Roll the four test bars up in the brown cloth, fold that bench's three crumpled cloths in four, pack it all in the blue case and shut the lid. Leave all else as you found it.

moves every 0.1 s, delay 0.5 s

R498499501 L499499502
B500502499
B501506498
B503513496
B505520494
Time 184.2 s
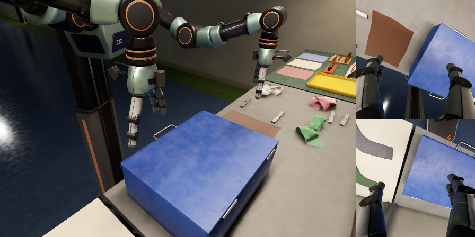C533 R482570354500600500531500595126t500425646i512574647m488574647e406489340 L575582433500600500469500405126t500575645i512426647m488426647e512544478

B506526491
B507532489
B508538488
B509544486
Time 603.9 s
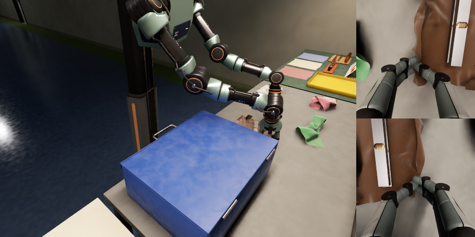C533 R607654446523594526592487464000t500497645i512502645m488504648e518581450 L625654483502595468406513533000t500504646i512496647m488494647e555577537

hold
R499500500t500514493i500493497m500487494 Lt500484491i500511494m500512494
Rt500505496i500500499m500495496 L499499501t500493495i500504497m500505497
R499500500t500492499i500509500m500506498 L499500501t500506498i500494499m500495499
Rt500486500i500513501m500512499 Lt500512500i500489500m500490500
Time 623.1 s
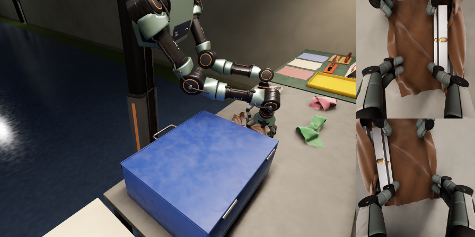C533 R598649455512593534594500466058t500462646i512537647m488537647e514584455 L604649484487593467406499535043t500530645i512469646m488470646e540586538

R485494500501498507500 L492494513504502507500i500499500
R485495500501498508500 L492494513504502507500
R485494500501498508500 L492493513505501507500
R486494500501499507500 L492494512505501506500
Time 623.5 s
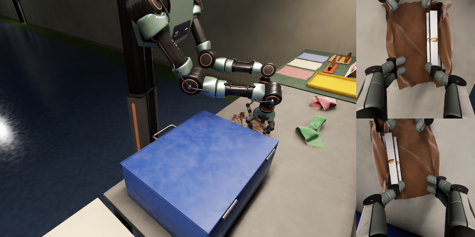C533 R594644455505594535594507466040t500471644i512529646m488529646e514584455 L602644487481594471407492536042t500530645i512471647m488471647e541586539

R490496500500499505500 L494496508503501504500
R495498500 L497498503
hold
hold
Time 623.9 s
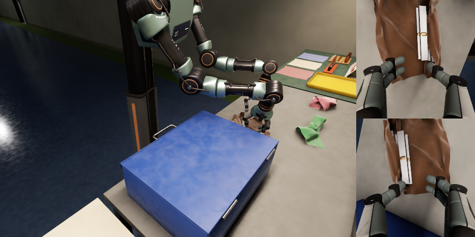C533 R588642455494593536593518469044t500469645i512530647m488530647e514584454 L599642493471593477409481537045t500532646i512470646m488470647e543585540

B499500500
B491500500
B478501499
B470502499
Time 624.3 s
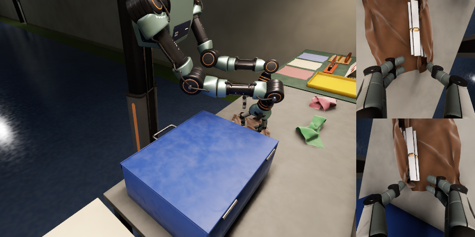C533 R585640455489593536592523470044t500469645i512530647m488530647e514583454 L597641496467592480410476537045t500532646i512470646m488470647e543585540

B473502499
hold
hold
hold
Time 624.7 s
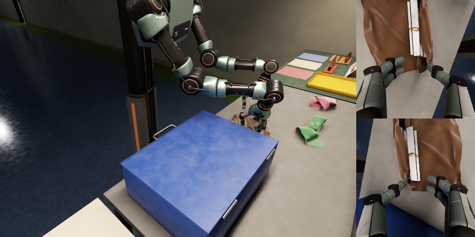C533 R582641455488592536592524470044t500469645i512530647m488530647e510584456 L595641496466592481411475537045t500532646i512470646m488470647e540585541

hold
hold
hold
L493496503
